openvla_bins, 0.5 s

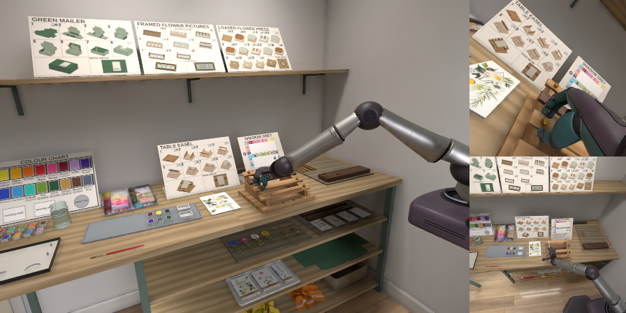R 120 141 1240, -10 80 59, -40 -58 71, 25, tips 15 27 125, 24 67 126, 6 67 126, -10 40 65, -22 40 57. Base. Camera 580, -4 -96 -27

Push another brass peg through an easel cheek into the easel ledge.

150 97 125 123 132 128 65 128 128 128 128 127 128 128 128 128 128 128 129 127 128 129 128 128 128
